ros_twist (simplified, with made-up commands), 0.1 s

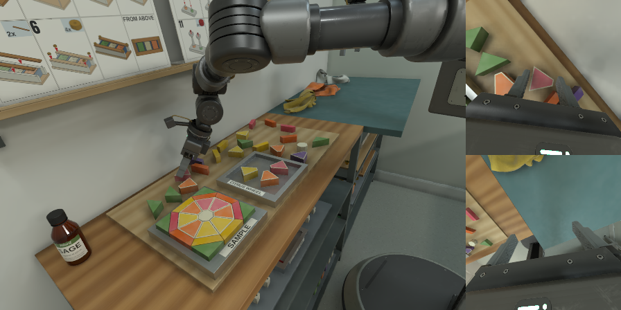R 546 -252 274, 0 0 -100, 0 -100 0, 110. L 605 571 47, 33 40 -86, 77 -63 0, 53. Base. Camera -9 827 420, 71 -52 -47, -63 -77 -10

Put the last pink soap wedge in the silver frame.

right_twist: {linear: {x: 0.000, y: 0.000, z: 0.000}, angular: {x: 0.00, y: 0.00, z: 0.00}}
right_gripper: {position: 0.110}
left_twist: {linear: {x: 0.000, y: 0.004, z: -0.008}, angular: {x: 0.00, y: 0.00, z: 0.00}}
left_gripper: {position: 0.041}
cmd_vel: {linear: {x: 0.000, y: 0.000}, angular: {z: 0.00}}
